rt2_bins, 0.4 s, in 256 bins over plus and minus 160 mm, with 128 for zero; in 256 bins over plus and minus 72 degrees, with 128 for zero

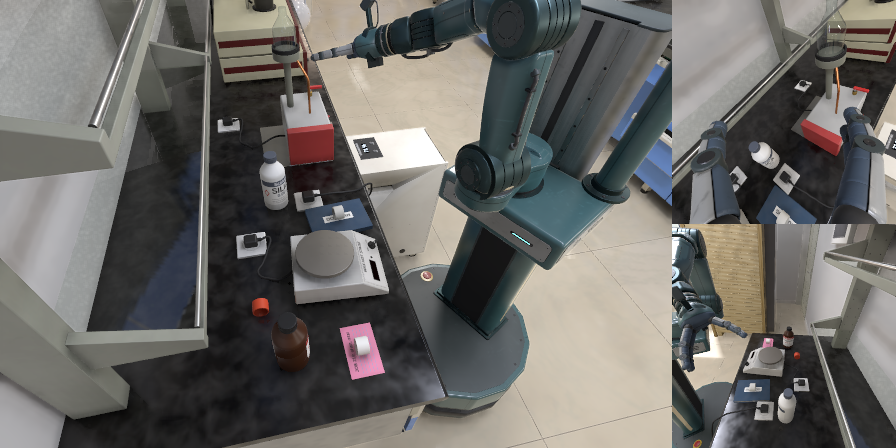R 212 -406 389, 30 -86 -41, -95 -22 -23, 106, tips 0 -63 122, 10 62 123, -10 62 123. Camera 760 265 765, -43 -52 -73, -77 63 1

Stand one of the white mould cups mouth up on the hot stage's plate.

0 128 128 118 128 128 128 0 128 128 128 128 128 128 128 128 128
